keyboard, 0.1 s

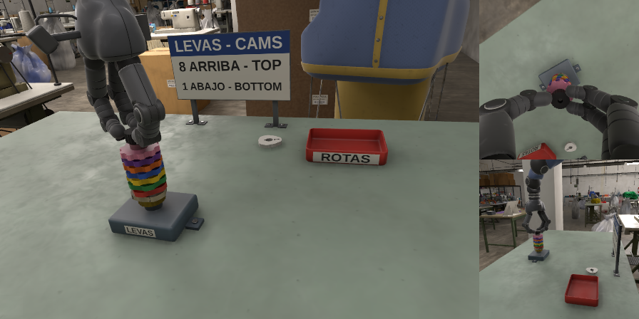R -158 170 418, 0 100 0, -64 0 77, 22, tips 0 -23 158, 15 19 159, -15 23 160. Camera 315, -4 46 89, 100 8 0

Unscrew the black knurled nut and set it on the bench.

> q10 x15
